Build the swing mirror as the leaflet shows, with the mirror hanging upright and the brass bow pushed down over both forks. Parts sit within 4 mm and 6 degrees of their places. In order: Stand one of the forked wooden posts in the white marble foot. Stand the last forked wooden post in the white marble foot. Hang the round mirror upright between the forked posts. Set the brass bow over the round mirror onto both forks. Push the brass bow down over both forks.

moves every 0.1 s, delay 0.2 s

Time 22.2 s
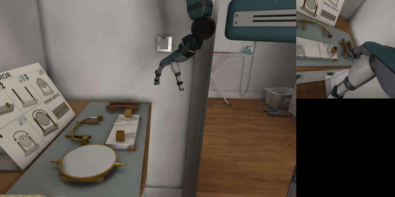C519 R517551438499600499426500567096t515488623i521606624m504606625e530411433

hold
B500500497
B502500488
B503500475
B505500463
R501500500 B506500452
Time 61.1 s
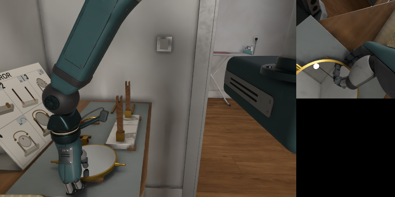C519 R454596366502580560497560420034t515522625i521571625m504571625e504467349

R500485499t502521494i500486497m501493498
R500481500t502519494i500487497
R500479501t501514495i500490497m500496499
R500479502i499489496m500496499
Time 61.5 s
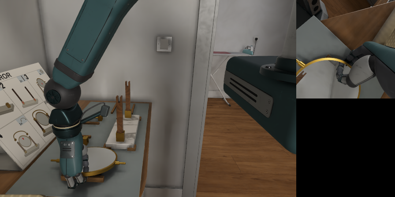C519 R454592367502580560497560420015t516536622i521564624m504567624e505464350

R500479504t501513495i499485495m500492498
R501479506t501513495i499485495m500492498
R501480508t502515494i500485495m500493498
R500480509t502517493m500493498
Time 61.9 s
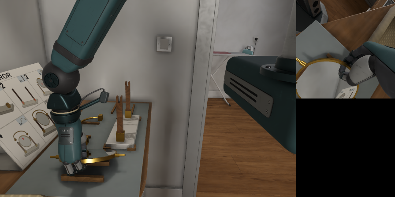C519 R454583368502580560497560420007t516541621i521561624m504564623e508457350

R500484508
R500487508t502516494i499488496m500494499
R501490507t502513495i499491497m500496499
R501492505t502516494i499490497m500495499
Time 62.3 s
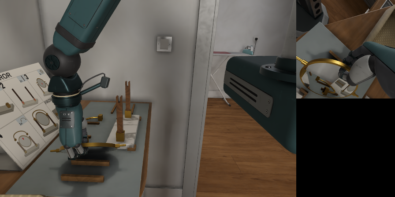C519 R454575372502580560497560420005t515539622i522558623m504561623e510452352

R500495502t503519492i499488496m500494498
R500497500t503520492i499487495
R500498500t503521491i499485494m500492497
hold
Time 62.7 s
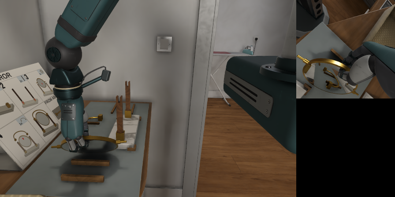C519 R454572374502580560497560420005t515540622i522559624m504561624e511450353

Ri498484494
Rm501492497
hold
hold
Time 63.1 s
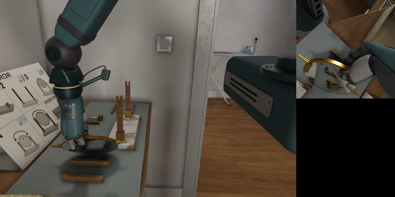C519 R454572374502580560497560420005t515540623i521558624m504560624e511450353

R501487500
R500475500
R500470499
R501470499500501500500t503523490
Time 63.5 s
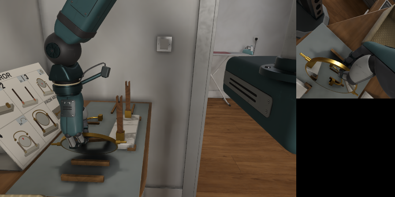C519 R454569374502580560497560420005t515539623i520558624m504559624e512449353

R502467498500503501500
R504466496501506503500
R510471491501513507500
R515478487500521510500
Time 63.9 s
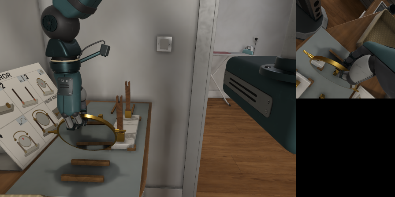C519 R455555374503580560494560420005t515538623i520557624m504559624e517440352

R517484486499525512500
R518487486498526512500t503524489i500486494m500495498
R518488485497526513500
R518488485495526513500
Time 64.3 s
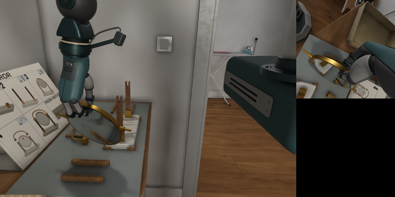C519 R461547368509581558461557428005t515538623i520557624m504559624e526428349

R518488486494526513500
R519489487493525513500
R519489487492525513500
R519488487490524513500
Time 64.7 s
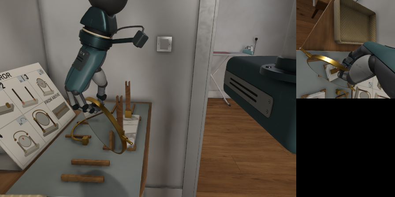C519 R469543361513587547426540446005t515538623i521557624m504559624e536418345

R519488487489524513500
R519488487488523513500
R519488487487522513500
R519489488487520513500
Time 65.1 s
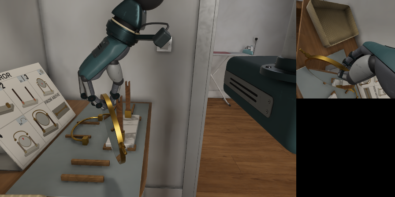C519 R476538354509595529405517473005t515538623i521557624m504559624e547411343

R516491491488516511500
R512493493491512508500
R506496496495506504500
hold
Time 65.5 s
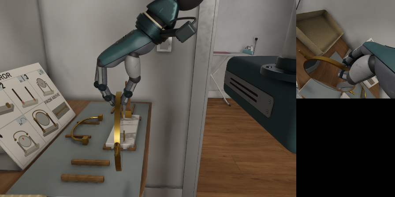C519 R483534348496599511400496499005t515539623i521557624m504559624e557407341

hold
R500499501500500500500
Rt503521491i499487495m500494497
Rt503518493i499489496m500495498
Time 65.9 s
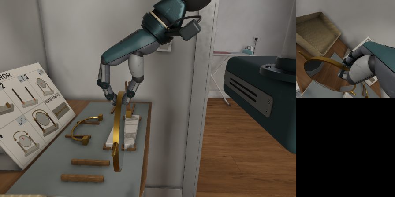C519 R484534347494600508400494503005t515539623i521558624m504559624e559406341

Rt503516493i499490496m500496498
Rt502514494i500490496
Rt502513495i500491497
Rm500497499
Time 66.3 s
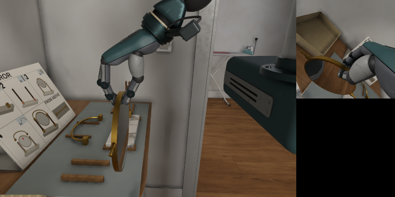C519 R484534348494600508400494503005t516539623i520559625m504559624e559406341

hold
Rm501496499
Rt501513496
hold
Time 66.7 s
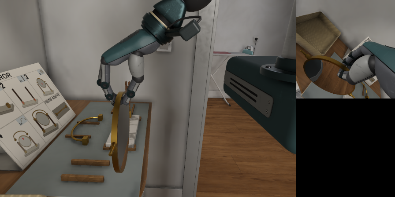C519 R484534348494600508400494503005t516539623i521559625m504560625e559406341

Rm500496498
hold
hold
R501499500 B502500499
